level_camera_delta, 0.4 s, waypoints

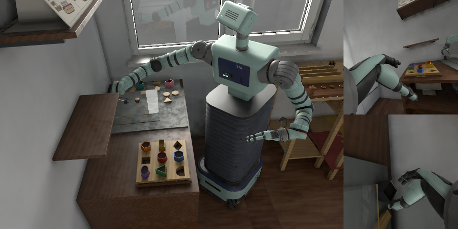R -453 917 1155, -23 94 25, -74 0 -67, 60, tips 12 3 105, 20 75 105, 6 76 105. L 343 842 825, -73 62 30, 67 53 52, 81, tips 13 10 103, 18 -89 104, 3 -90 105. Base. Camera 1005, -4 63 78, 100 6 0

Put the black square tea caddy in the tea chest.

R500526499500500500501t500502500i500499500m500499500 L500500500
